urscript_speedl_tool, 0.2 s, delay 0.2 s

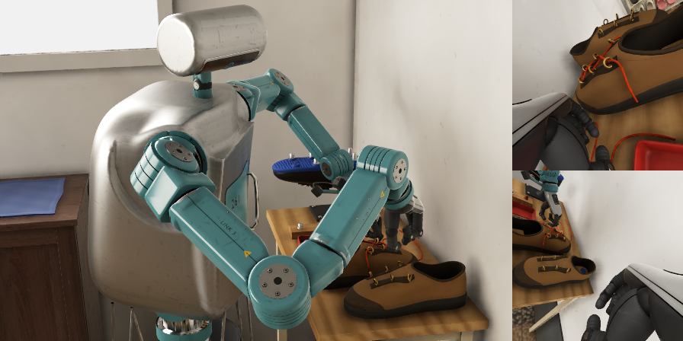R 263 578 1209, 0 100 0, 67 0 74, 4, tips 18 33 107, 18 61 108, 6 43 74. L 265 787 1676, 0 100 0, -74 0 67, 7, tips 18 -31 107, 18 -63 108, 6 -44 75. Base. Camera 817, -1 32 95, 100 2 0

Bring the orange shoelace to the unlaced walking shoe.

speedl(in_tool([0.000, 0.000, 0.000, 0.00, 0.00, 0.00]), a=5) # right
rq_move(243) # right
set_thumb([0.000, 0.000, 0.000]) # right
set_index([0.000, 0.000, 0.000]) # right
set_middle([0.000, 0.000, 0.000]) # right
speedl(in_tool([0.006, -0.005, 0.041, 0.00, 0.00, 0.00]), a=5) # left
rq_move(235) # left
set_thumb([0.000, 0.000, 0.000]) # left
set_index([0.000, 0.000, 0.000]) # left
set_middle([0.000, 0.000, 0.000]) # left
set_base([0.000, 0.000, 0.00])
